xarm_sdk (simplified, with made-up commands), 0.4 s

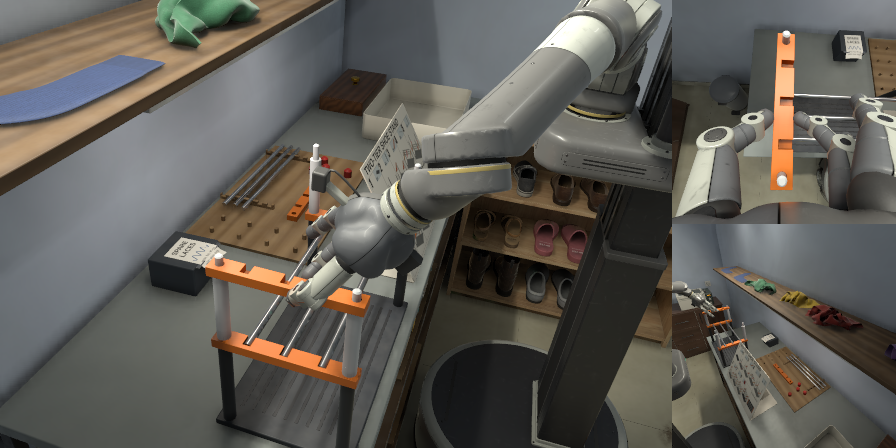R 451 702 342, 62 -4 -78, -4 -100 3, 26, tips 0 -26 176, 30 94 177, 0 23 178, -30 95 176. Base. Camera 262 1267 820, 22 -81 -54, -95 -30 5
arm.set_servo_cartesian([450.7, 702.2, 342.2, 177.9, -38.7, -0.7])
arm.set_gripper_position(143)
arm.move_thumb(0.0, -25.9, 175.6)
arm.move_index(30.3, 94.4, 176.7)
arm.move_middle(0.0, 22.9, 178.2)
arm.move_ring(-30.3, 94.9, 176.5)
base.move(0.0, 0.0, 0.0)

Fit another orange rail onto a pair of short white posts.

arm.set_servo_cartesian([428.5, 701.7, 369.6, 177.9, -38.7, -0.8])
arm.set_gripper_position(222)
arm.move_thumb(0.0, -33.0, 175.6)
arm.move_index(30.3, 110.4, 168.2)
arm.move_middle(0.0, 30.8, 178.2)
arm.move_ring(-30.3, 111.9, 166.5)
base.move(-0.1, 0.0, 0.0)
